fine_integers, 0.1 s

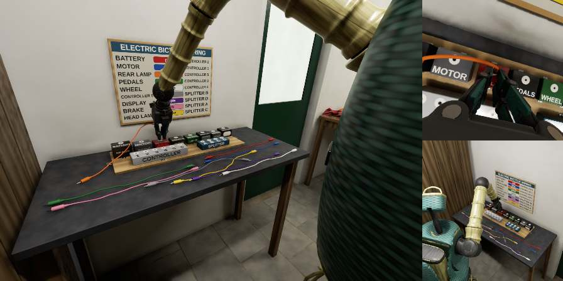R 896 -175 89, 34 -14 -93, -38 -93 1, 12. Base. Camera 194 378 408, 54 -75 -37, -80 -59 3
89555,-17509,8949,29564,-5741,5629,1153,0,0,0

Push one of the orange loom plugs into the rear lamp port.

89550,-17505,8376,29567,-5752,5628,29,2,0,1
